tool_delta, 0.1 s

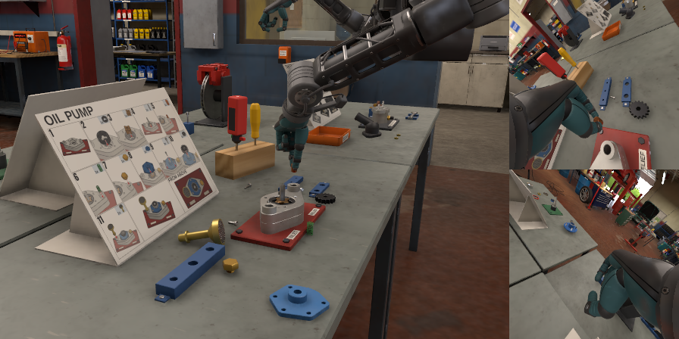R 71 29 1884, -1 100 0, -100 -1 4, 13, tips 17 27 107, 17 67 108, 6 43 74, -10 41 66. L 95 309 1080, 0 100 0, 21 0 -98, 3, tips 15 -34 124, 16 -58 126, 6 -45 62, -10 -43 56. Base. Camera 417, 0 29 96, 100 -1 0

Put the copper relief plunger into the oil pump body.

R500500500 L491536497499500510497t500491498i502509497m500500500r500500500
